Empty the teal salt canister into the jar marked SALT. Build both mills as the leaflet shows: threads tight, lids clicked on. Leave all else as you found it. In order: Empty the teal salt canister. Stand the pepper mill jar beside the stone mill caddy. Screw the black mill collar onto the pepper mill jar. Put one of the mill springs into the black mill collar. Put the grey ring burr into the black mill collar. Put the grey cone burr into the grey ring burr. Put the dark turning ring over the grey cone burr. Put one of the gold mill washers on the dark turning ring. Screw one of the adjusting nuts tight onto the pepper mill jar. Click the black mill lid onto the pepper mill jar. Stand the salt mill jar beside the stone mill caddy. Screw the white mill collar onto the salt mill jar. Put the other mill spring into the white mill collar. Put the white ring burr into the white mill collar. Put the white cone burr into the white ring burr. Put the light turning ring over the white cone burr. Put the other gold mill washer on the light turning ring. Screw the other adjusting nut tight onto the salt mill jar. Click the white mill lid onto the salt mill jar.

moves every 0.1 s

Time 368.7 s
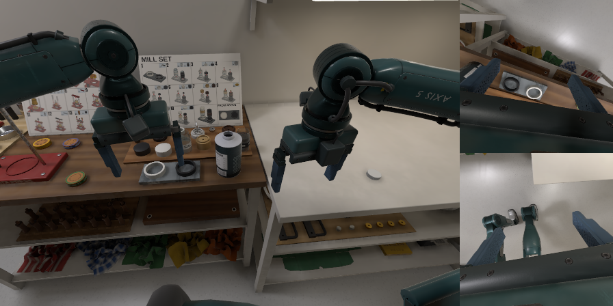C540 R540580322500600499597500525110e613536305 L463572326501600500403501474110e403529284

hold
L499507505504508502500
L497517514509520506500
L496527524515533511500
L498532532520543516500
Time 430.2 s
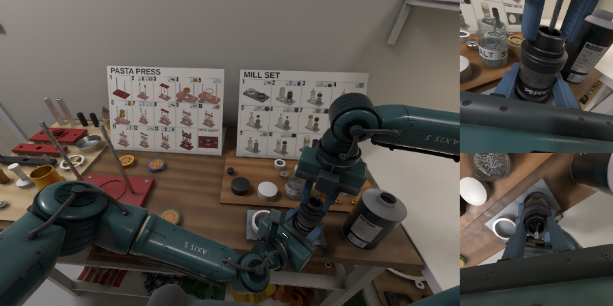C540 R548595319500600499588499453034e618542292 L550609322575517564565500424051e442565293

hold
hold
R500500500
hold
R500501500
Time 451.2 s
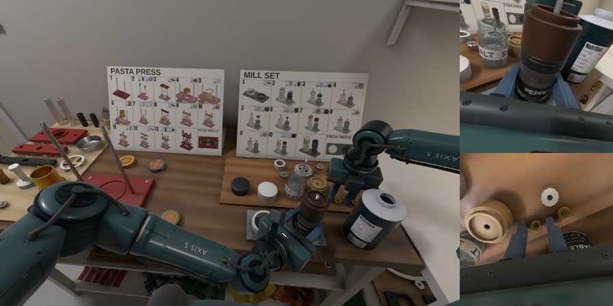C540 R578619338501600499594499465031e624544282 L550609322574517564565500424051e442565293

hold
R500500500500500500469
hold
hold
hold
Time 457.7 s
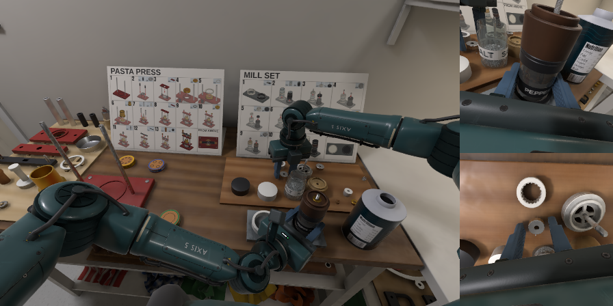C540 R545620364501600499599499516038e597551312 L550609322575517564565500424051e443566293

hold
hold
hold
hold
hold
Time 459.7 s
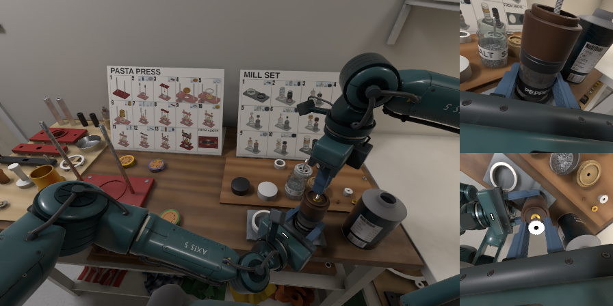C540 R548581320500600500571500571025e617538293 L550609322575517564565500424051e442565293

hold
hold
R500500500
R500501500
R500508500
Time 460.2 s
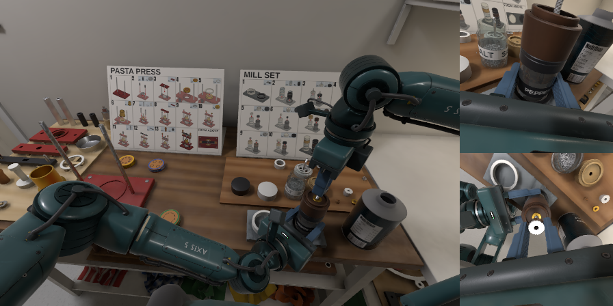C540 R548582319500600499570500572025e618538293 L550609322575517564565500424051e442565293

R500514500
R500515500
R500511500
hold
hold
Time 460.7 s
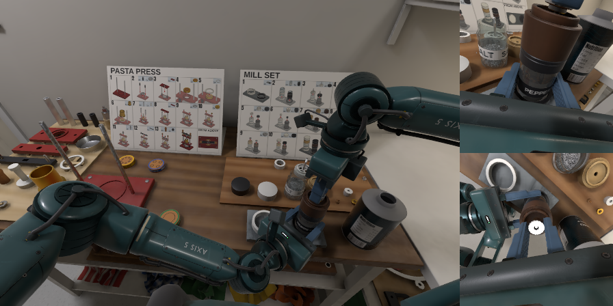C540 R548587319501600499570500572025e618539293 L550609322575517564565500424051e442565293

hold
R500501500500524500500
R500502500500548500500
R500502500500559500500
R500502500500560500500
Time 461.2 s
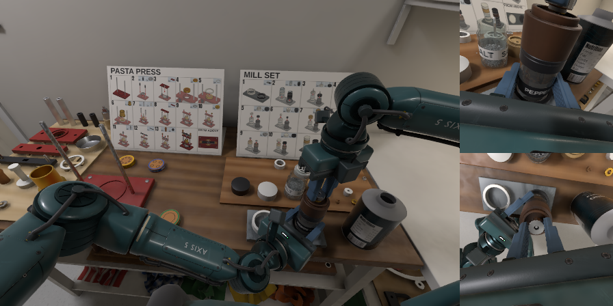C540 R548588319501600499597500526025e618540293 L550609322575517564565500424051e443565293

R500502500500560500500e500499498
R500502500500560500500
R500502500500560500500
R500502500500560500500
R500502500500560500500e500499499
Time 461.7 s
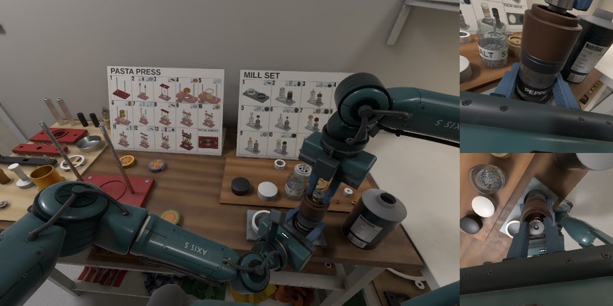C540 R548588319500600499561499421025e618540293 L550609322575517564565500424051e443565293

R500502500500560500500
R500502500501560500500
R500502500500560500500
R500502500500561500500e500498500 Le500500501
R500502500500561500500
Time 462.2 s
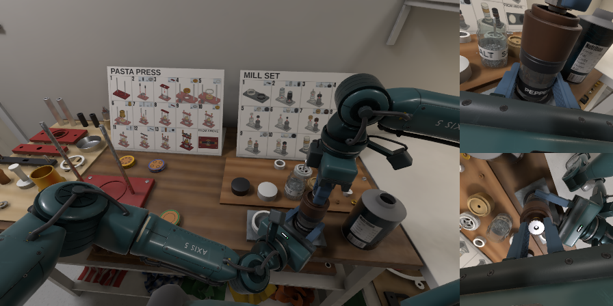C540 R548588319500600499469499405025e618539292 L550609322575517564565500424051e443566293

R500502500500560500500
R500502500500560500500
R500502500500560500500
R500502500500560500500
R500502500500560500500e499497500
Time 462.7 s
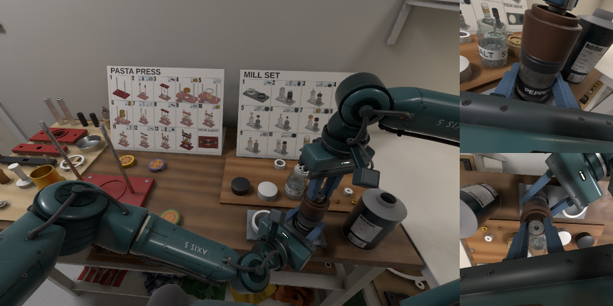C540 R548588319500600500402500481025e618539292 L550609322575517564565500424051e443565293

R500502500500560500500
R500502500500560500500
R500502500500560500500
R500502500500560500500
R500502500500560500500
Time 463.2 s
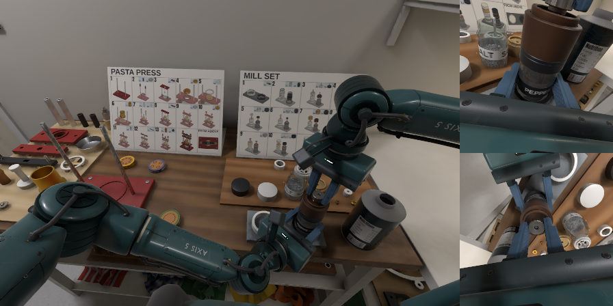C540 R542591316500600500444500583025e612542291 L543612320574517565566500425051e437568290

R500502500500560500500e499497501 Le500500501
R500502500500556500500
R500502501500537500500
hold
R500502500500503500500
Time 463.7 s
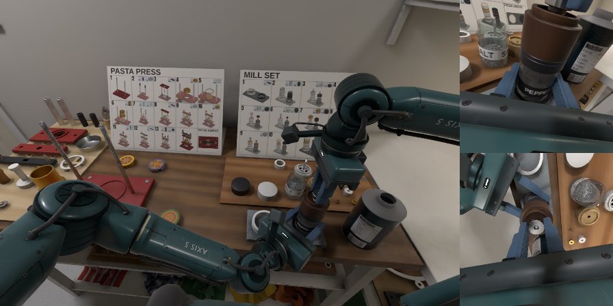C540 R548588319500600499507501600025e618538292 L550609322575517564565500424051e443565293

hold
hold
R500502500500500500510
R500502500500500500506
hold
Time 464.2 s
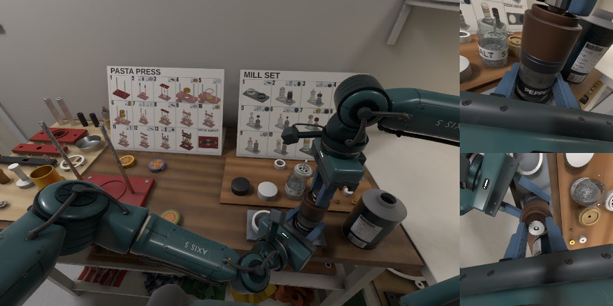C540 R548588319501600499507501600031e618538292 L550609322574517564565500424051e443565293

hold
R500500500500495500500
R500500500500475500500
R500500500500453500500
R500499500500442500500
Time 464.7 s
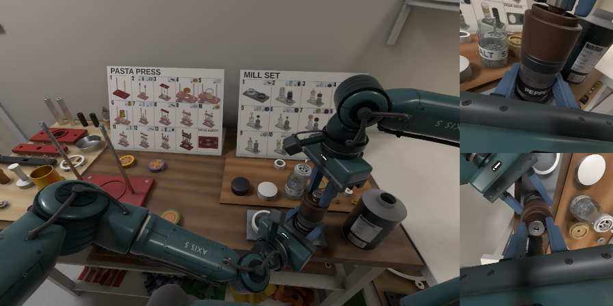C540 R548588319500600499463501593031e618539292 L550609322574517564565500424051e443565293

R500499500500440500500
R500500500500439500500e500498499
R500500501500439500500
R500500500500439500500
R500500500500439500500
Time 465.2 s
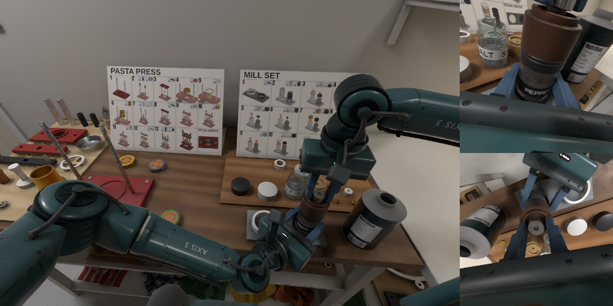C540 R548588319500600499401501511031e618539292 L550609322574517564565500424051e443565293

R500500500500439500500
R500499500500439500500
R500499500500439500500e500499499
R500500500500439500500
R500500500500439500500
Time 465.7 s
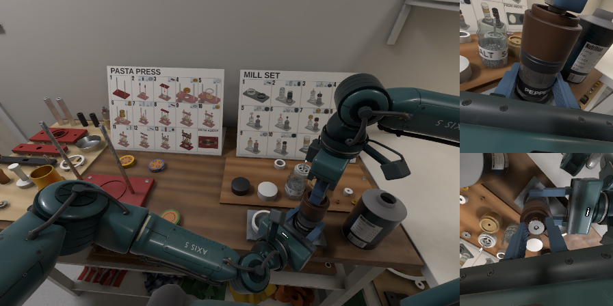C540 R548588319500600500445500417031e618539292 L550609322574517564565500424051e443565293

R500500500500439500500
R500500500500438500500e499498499
R500500500499439500500
R500500500499439500500
R500500500500439500500
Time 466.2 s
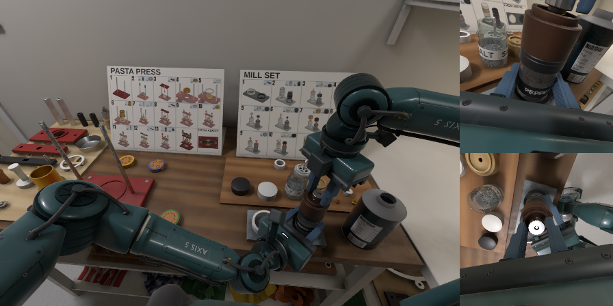C540 R548588319500600499549499413031e618539293 L550609322574517564565500424051e443565293

R500499500500439500500
R500500499500439500500
R500500500500439500500e500499499
R500500500500439500500
R500500500500439500500
